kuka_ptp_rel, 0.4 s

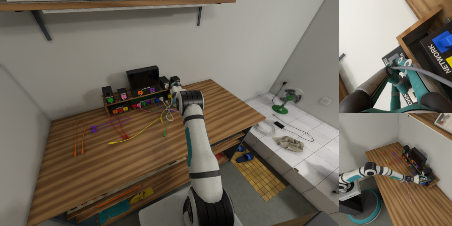R joints 17 58 76 -164 46 79, 892 -306 149, 88 -48 1, 48 88 1, 21, tips 0 28 100, 10 -1 149, 7 11 147, -8 11 147, -10 -2 149. Torso joints 583. Base. Camera 17 152 735, 67 -30 -68, -41 -91 0

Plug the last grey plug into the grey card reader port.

PTP_REL {A1 0.02, A2 -0.15, A3 0.20, A4 -0.05, A5 0.09, A6 0.06}
GRIP(23.8)
SET_index({index_x 22.4, index_y -5.9, index_z 10.8})
SET_middle({middle_x -1.0, middle_y 1.5, middle_z -3.2})
SET_ring({ring_x 0.1, ring_y -2.9, ring_z -1.6})
SET_little({little_x -22.0, little_y -5.4, little_z 9.8})
